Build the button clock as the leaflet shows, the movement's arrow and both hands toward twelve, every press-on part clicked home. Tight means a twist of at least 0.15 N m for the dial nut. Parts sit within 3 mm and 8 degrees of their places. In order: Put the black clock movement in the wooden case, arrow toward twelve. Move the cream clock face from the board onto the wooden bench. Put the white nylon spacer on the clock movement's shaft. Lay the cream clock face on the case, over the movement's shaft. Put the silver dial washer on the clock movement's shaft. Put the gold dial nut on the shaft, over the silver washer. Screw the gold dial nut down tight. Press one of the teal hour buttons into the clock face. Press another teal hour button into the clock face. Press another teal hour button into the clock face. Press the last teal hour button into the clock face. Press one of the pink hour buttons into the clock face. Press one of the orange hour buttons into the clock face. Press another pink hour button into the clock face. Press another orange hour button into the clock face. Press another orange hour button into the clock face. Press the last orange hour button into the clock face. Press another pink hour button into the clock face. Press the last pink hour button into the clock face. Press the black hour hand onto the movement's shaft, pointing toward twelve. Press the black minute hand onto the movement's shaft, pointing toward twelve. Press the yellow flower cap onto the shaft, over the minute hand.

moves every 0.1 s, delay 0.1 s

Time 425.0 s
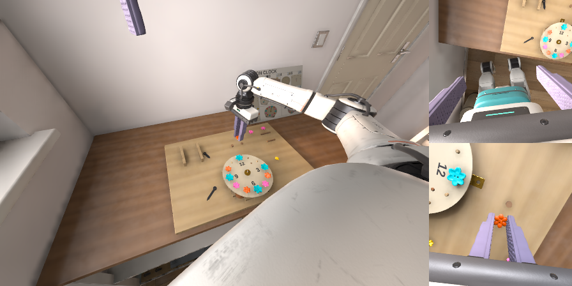C543 R528616374500600501448499586022e586554329 L465507287500600500579500561128e438472224

R515498452499512500500
R513501457499511501500
R511505465498509501500
R506508479498505500500
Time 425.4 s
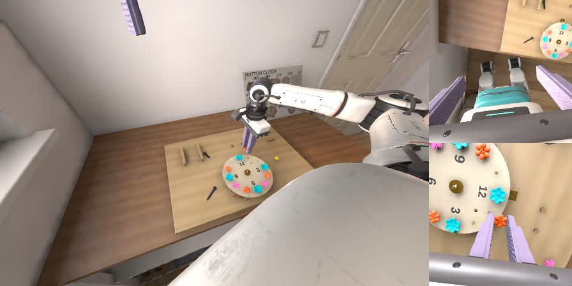C543 R535616354500600501464499593022e601548320 L465507287500600500579500561128e438472224

R502509492499502500500
hold
hold
R500500500
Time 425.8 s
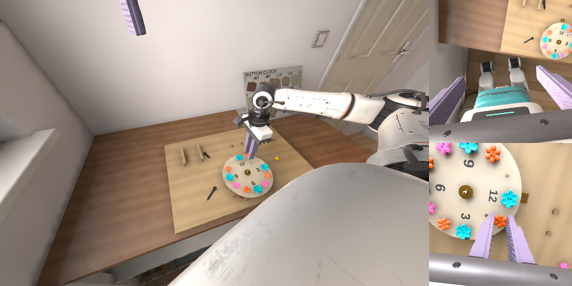C544 R537618350500600500468500595022e604546317 L465507288500600500580500560128e437471226

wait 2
R500502500
R500504500
R500505500
R500505500
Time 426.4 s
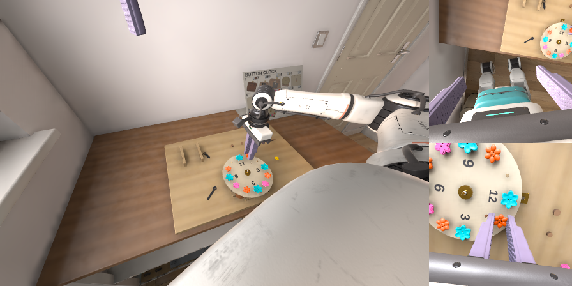C543 R536620351500600500467500594022e603546318 L465507287500600500579500561128e438471224

R500506501
R500507501
R500507500
R500506500
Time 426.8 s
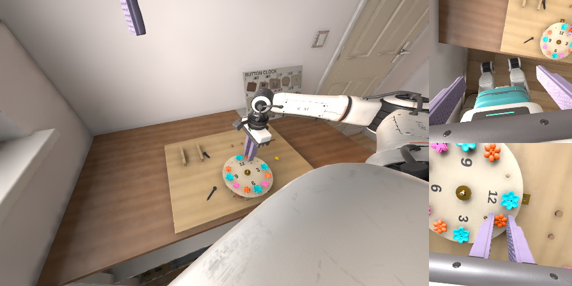C543 R536622351500600500467500594022e603547318 L465507287500600500579500561128e438471224

R500505500
hold
R500502500
R500500500
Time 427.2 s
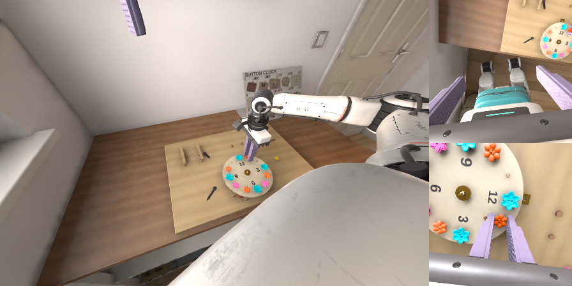C543 R536622351500600500467500594022e603547318 L465507287500600500579500561128e438472225

R500498500
R500496500
hold
hold
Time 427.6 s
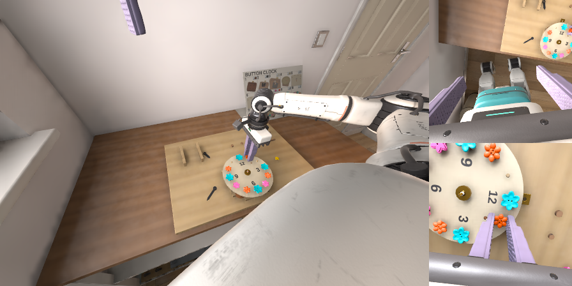C544 R537621350500600500468500595022e604546317 L465506288500600500580500560128e437471225

hold
R500500500
R500501500499500500510
R500501499499500500509
hold
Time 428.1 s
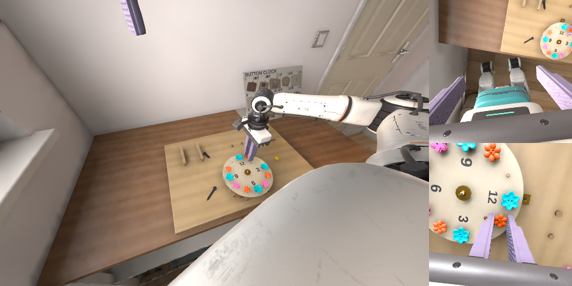C543 R536622351500600500467500594023e603547318 L465507287500600500579500561128e438471224

hold
R501499500
R501494501
R501489504
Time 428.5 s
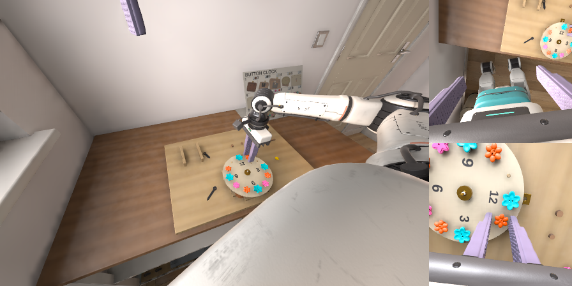C543 R536621351500600500467500594031e603547318 L465507287500600500579500561128e438471224

R504488517500502500500
R508490532500503500504
R510494542500503500500
R512497548500503500500
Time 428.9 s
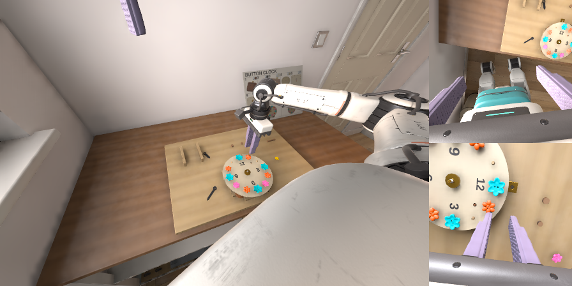C543 R539617361500600499470500595031e602547319 L465507287500600500579500561128e438471224

R513500550501503500500
R513502550501504499500
R513504551501504499500
R513505551501504500500
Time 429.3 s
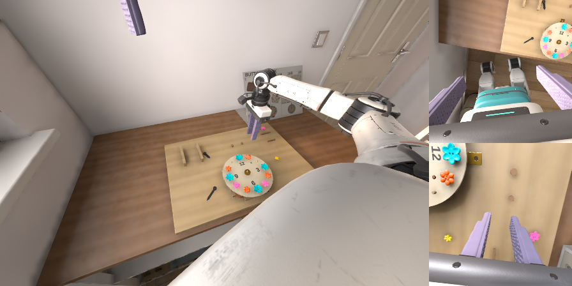C543 R544617383500600499475501597035e594552325 L465507287500600500579500561128e438471224

R513507549502503499500
R511509544502503499500
R508510530
R504510516
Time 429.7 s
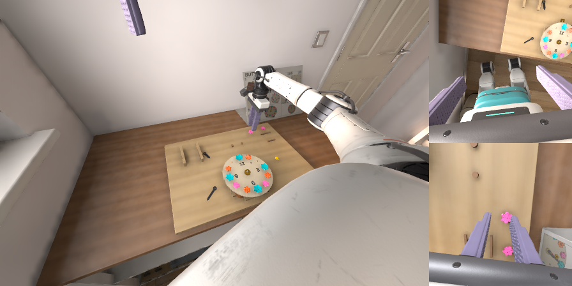C543 R549620402499600498480501598035e577554332 L465507287500600500579500561128e438471224

R502506507
hold
hold
R501506500
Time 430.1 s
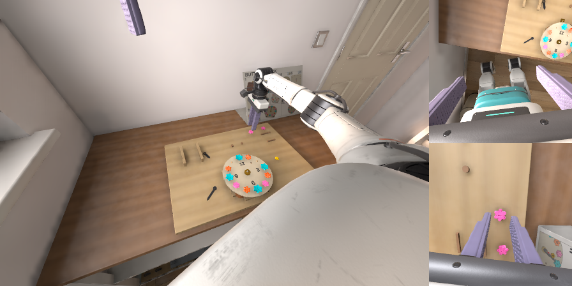C543 R550622405500600500480500598035e573554334 L465507287500600500579500561128e438471224

R501512500500498500500
R500516500500496500500
R500517500500496500500
R500513500
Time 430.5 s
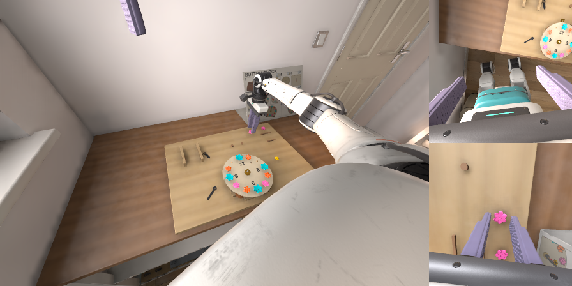C543 R550628405500600500476500597035e573556333 L465507287500600500579500561128e438471224

R500508500
hold
hold
R500500500500500500480
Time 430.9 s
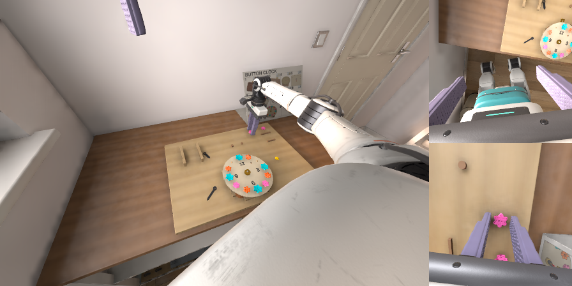C543 R550631405500600500475500597035e572557333 L465507287500600500579500561128e438471224

R500500500
hold
hold
hold
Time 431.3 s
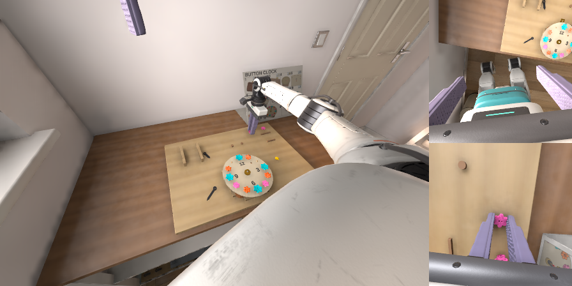C543 R550631405500600500475500597022e572557333 L465507287500600500579500561128e438471224

hold
R499491499500500500492
R497482495
R490477481500499500500
R482477467
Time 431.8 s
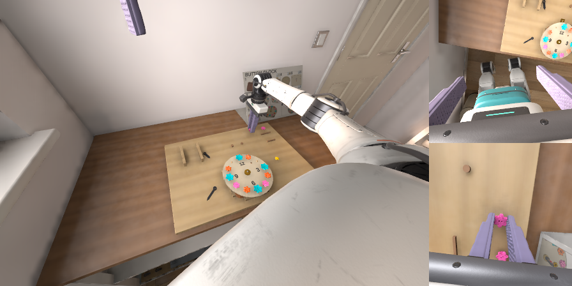C544 R550625403500600500477500597022e574556332 L465507288500600500580500560128e437471226

R478481458500499500500
R476486454499498500500
R475490452
R475492452498499501500
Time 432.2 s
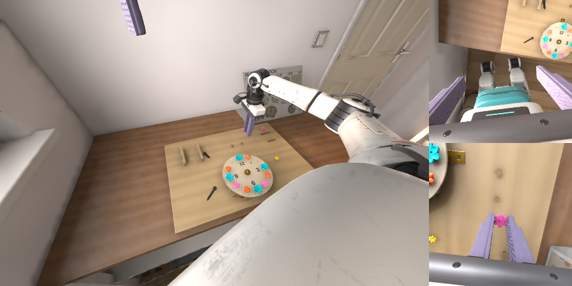C543 R539618384501600502473499596022e587554328 L465507287500600500579500561128e438472224

R474494452498498501500
R474496452
R474498452499498500500
R474500453
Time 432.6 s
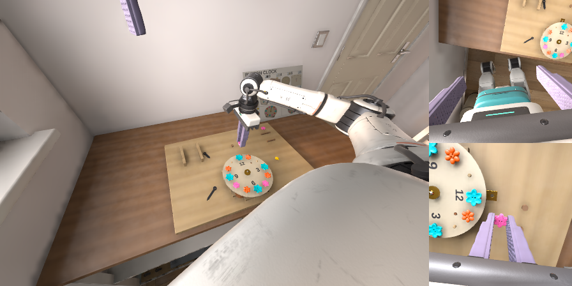C543 R528615363500600501470499596022e592553325 L465507287500600500579500561128e438471224

R476502457499499500500
R481505464e494503503
R488508478499499500500
R494509492
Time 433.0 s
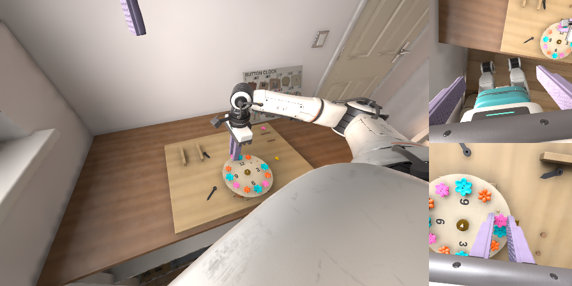C543 R519617345501600501469499595022e591555326 L465507287500600500579500561128e438471224

R498507498
hold
hold
hold
R501501501
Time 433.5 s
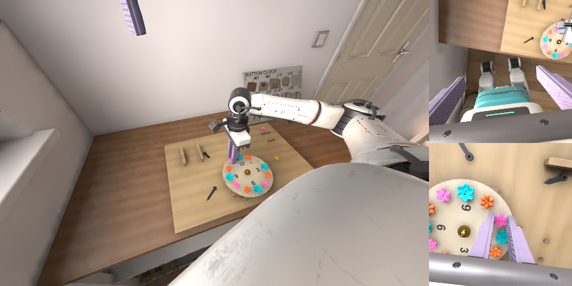C543 R518619344500600500468500595022e590556326 L465507287500600500579500561128e438471224

R501503501
R500505501
R500505500
R500506500
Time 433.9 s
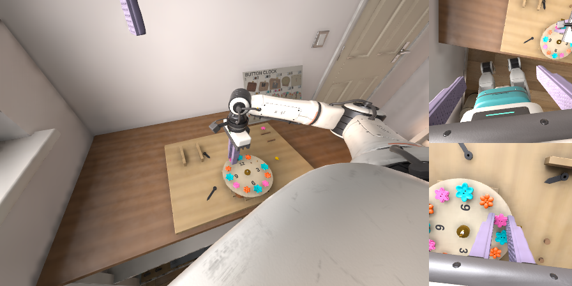C543 R518620345500600500468500595022e590556326 L465507287500600500579500561128e438471224

R500507500
R500507500
R500506500
R500506500
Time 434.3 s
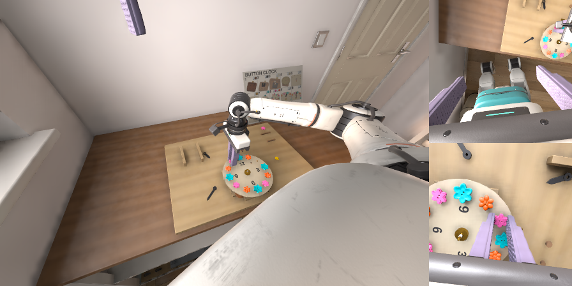C543 R518622345500600500468500595022e590557325 L465507287500600500579500561128e438471224

R500505500
R500503500
R500500500
R500498500
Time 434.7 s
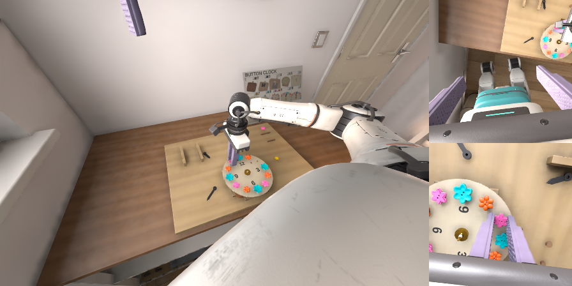C543 R518622345500600500468500595022e590557326 L465507287500600500579500561128e438472224

R500497500
hold
hold
R500498501
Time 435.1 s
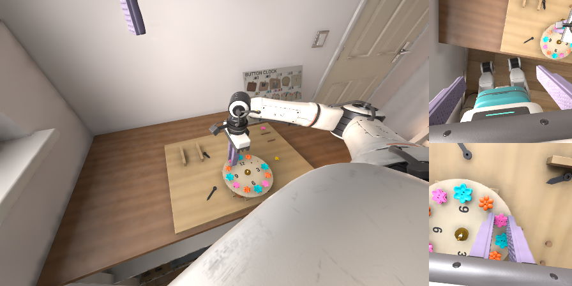C543 R518622344500600500468500595022e590556325 L465507287500600500579500561128e438471224

hold
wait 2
R500501499
R500502498499500500510
R500501498499500500509
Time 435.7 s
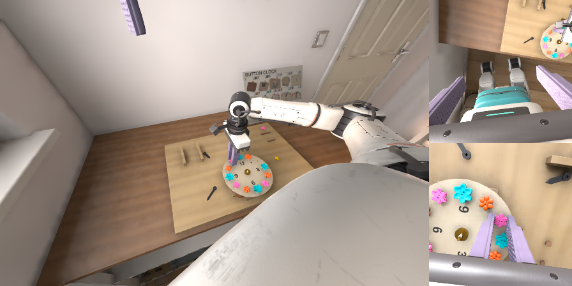C543 R518622345500600501468500595022e591556325 L465507287500600500579500561128e438471224

hold
hold
hold
hold
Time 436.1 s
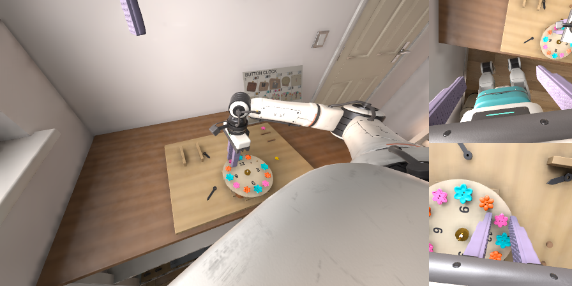C543 R518622344500600500468500595031e591556325 L465507287500600500579500561128e438471224

R501499501
R501494501
R502488502500501500500
R508486511500507501500
R517487522500514501504
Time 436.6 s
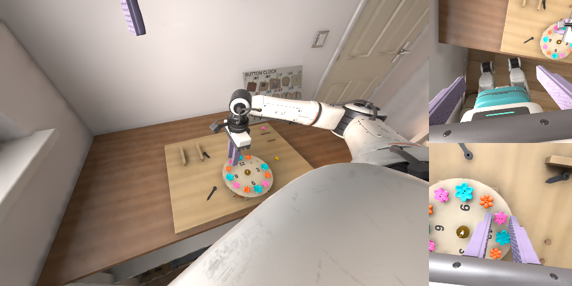C543 R518619345500600500469500595031e591556325 L465507287500600500579500561128e438471224

R524490531500519502500
R528494537499522503500
R530497540500524503500
R530498540501524502500
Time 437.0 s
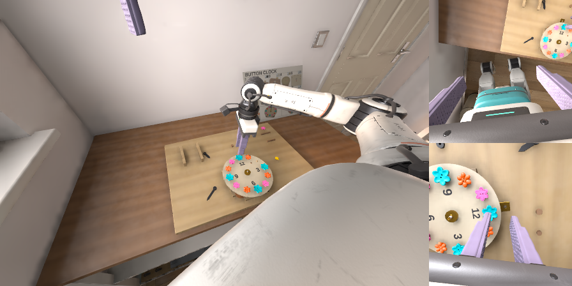C543 R528615358497600499496500600035e596551323 L465507287500600500579500561128e438471224

R530499540501525502500
R530500540501525502500
R531501540502524502500
R530502541502524502500
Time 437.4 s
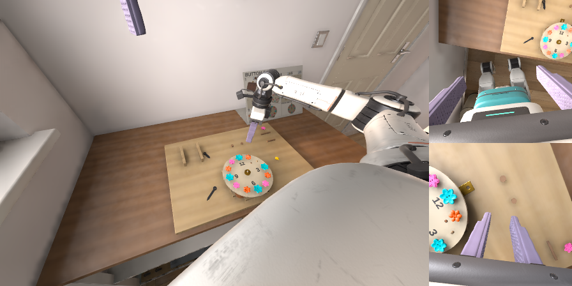C543 R541614376493600502534501594035e599549321 L465507287500600500579500561128e438471224

R530503541502525502500
R530504541503525502500
R530506541503525501500
R530507540503524501500
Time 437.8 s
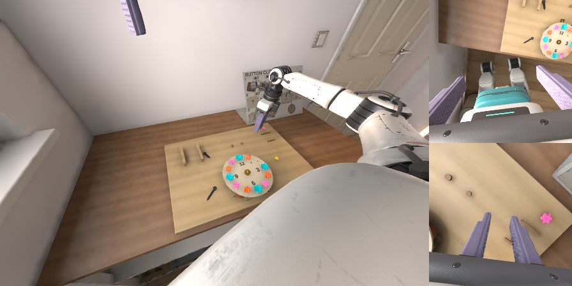C543 R555616394491599507567501574035e596550323 L465507287500600500579500561128e438471224

R527508538503522501500
R524509534503520500500
R516511523502513499500
R507510512502506499500
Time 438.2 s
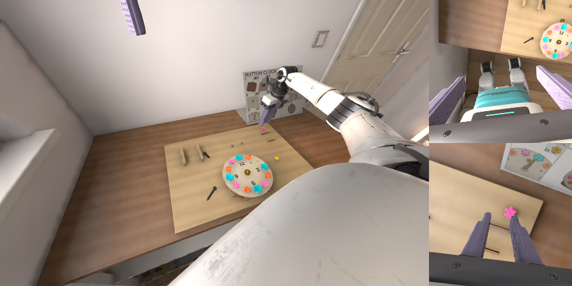C543 R567619410492599512588501547035e587553328 L465507287500600500579500561128e438471224

R502506505
R501502501501501499500
hold
hold
